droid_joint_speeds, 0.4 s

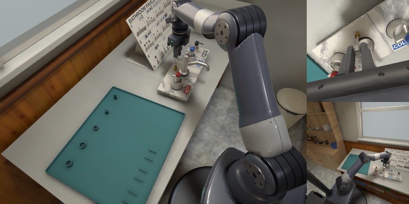R joints 41 57 46 0 77 -31, 524 -401 146, 0 -1 -100, -17 -99 1, 15. Torso joints 498. Base. Camera 245 283 749, 31 -50 -81, -86 -51 -2

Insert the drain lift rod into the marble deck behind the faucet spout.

[0.00, 0.03, 0.02, 0.00, -0.05, 0.00, 1.00, 0.000, 0.000, 0.000, 0.000]
